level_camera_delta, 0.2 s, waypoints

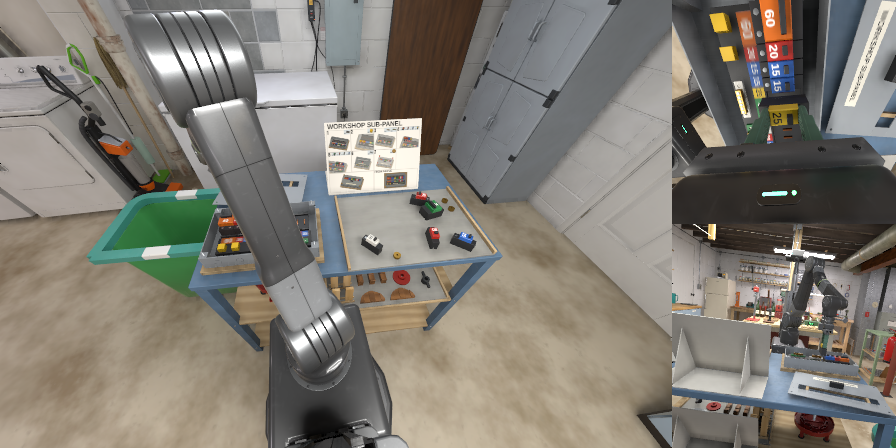R -272 521 567, 0 100 0, -13 0 99, 39. Camera 667, 0 74 67, 100 0 0

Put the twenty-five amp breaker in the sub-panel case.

R499510500500500500490
